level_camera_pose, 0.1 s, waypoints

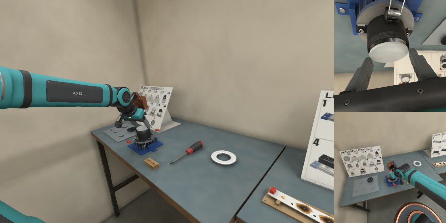R -160 283 765, 25 81 53, -91 0 42, 64. Camera 399, -3 28 96, 99 11 0
R460571441525581553409500542064

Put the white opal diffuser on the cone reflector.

R460572441525581552410500543069
